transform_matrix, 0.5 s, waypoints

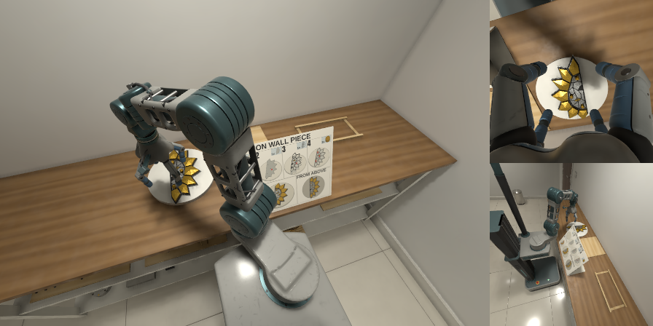R 474 285 189, 0 0 -100, 86 52 1, 119, tips 0 -69 158, 69 0 158, 0 69 158, -69 0 157. Base. Camera 12 141 741, 59 -19 -79, -30 -95 0
matrix: -0.518 0.855 0.004 0.474 0.855 0.518 0.004 0.285 0.001 0.006 -1.000 0.189; gripper: 0.119; thumb: 0.000 -0.069 0.158; index: 0.069 0.000 0.158; middle: 0.000 0.069 0.158; ring: -0.069 0.000 0.157
base: 0.000 0.000 0.000

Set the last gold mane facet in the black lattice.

done
